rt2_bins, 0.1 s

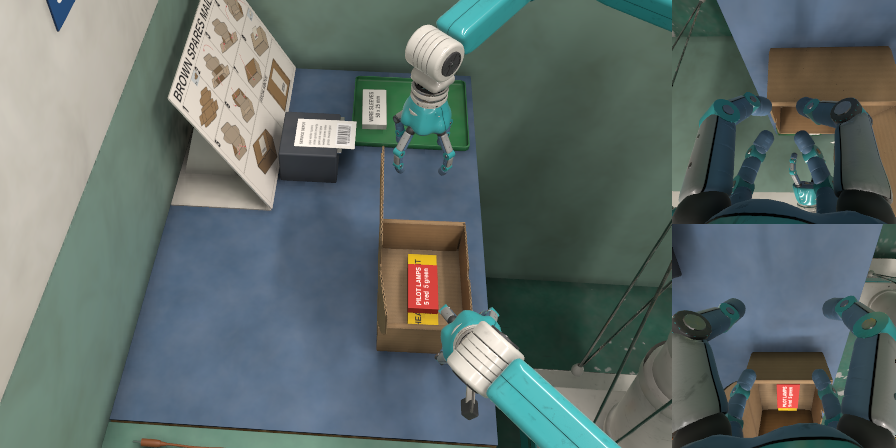R 559 -192 910, 1 1 -100, -72 70 0, 88, tips 0 -51 123, 51 0 123, 0 50 123, -50 0 123. L 493 153 885, -1 -64 -77, 71 53 -46, 34, tips 0 24 123, 24 0 123, 0 -23 123, -23 0 123. Base. Camera 641 736 1821, 5 -64 -77, -100 -7 0

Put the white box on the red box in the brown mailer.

0 132 108 127 128 128 128 77 128 128 128 128 128 128 128 128 128 128 128 128 128 128 128 128 128 128 187 128 128 128 128 128 128 128 128 128 128 128 128 128 128 128
